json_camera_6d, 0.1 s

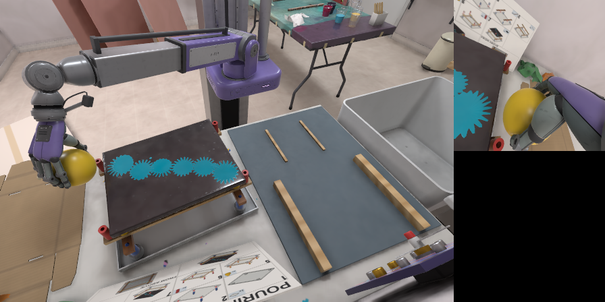R -406 45 571, 3 64 77, -7 77 -63, 88, tips 15 -5 122, 21 99 120, 4 98 122, -13 97 119, -28 94 102. Base. Camera 639, -3 -64 -76
{"arm": {"position": [-0.406, 0.045, 0.571], "rotation": [0.997, 0.032, -0.069, -0.068, 0.770, -0.635], "gripper": 0.088, "thumb": [0.015, -0.005, 0.122], "index": [0.021, 0.099, 0.120], "middle": [0.004, 0.098, 0.122], "ring": [-0.013, 0.097, 0.119], "little": [-0.028, 0.094, 0.102]}, "base": [0.000, 0.000, 0.000]}

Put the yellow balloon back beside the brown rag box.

{"arm": {"position": [-0.433, 0.086, 0.602], "rotation": [0.999, 0.007, -0.044, -0.034, 0.763, -0.645], "gripper": 0.074, "thumb": [0.015, 0.001, 0.123], "index": [0.021, 0.098, 0.121], "middle": [0.004, 0.096, 0.123], "ring": [-0.012, 0.095, 0.119], "little": [-0.027, 0.094, 0.102]}, "base": [0.000, 0.000, 0.000]}
